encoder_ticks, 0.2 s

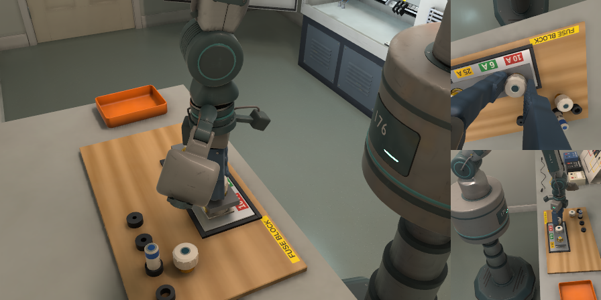R joints -4 47 119 1 15 21, 482 35 79, -1 0 -100, 30 95 0, 36. Torso joints 327. Camera 569 567 566, -15 -79 -60, -98 19 0
1999,2582,3400,2061,2217,2284,36,327

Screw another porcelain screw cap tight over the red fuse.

2006,2587,3387,2046,2220,2617,26,327
